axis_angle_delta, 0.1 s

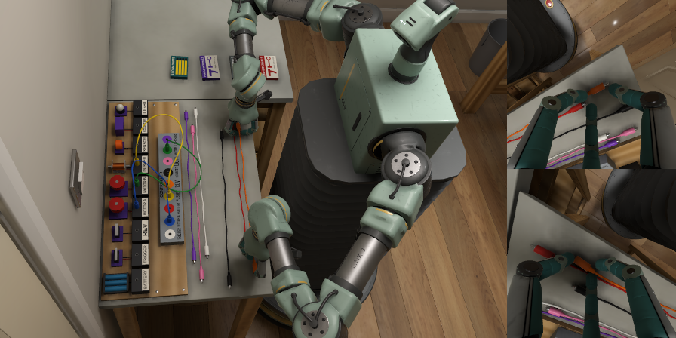R 323 -190 18, 0 -5 -100, -2 100 -5, 30, tips 0 -38 146, 14 8 147, -14 8 146. L 319 240 40, 0 5 -100, 1 100 5, 30, tips 0 38 146, 13 -8 147, -14 -8 147. Base. Camera 534 718 1297, -16 -51 -85, -99 10 12

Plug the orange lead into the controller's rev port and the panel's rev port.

right position: -0.1 -0.1 -0.1; rotation: 0.99 0.08 -0.12 0.1; gripper: 3.0; thumb: 0.0 0.0 0.0; index: 0.0 0.0 0.0; middle: 0.0 0.0 0.0
left position: 0.0 0.0 0.0; gripper: 2.9; thumb: 0.0 0.0 0.0; index: 0.0 0.0 0.0; middle: 0.0 0.0 0.0
base: 0.0 0.0 0.0
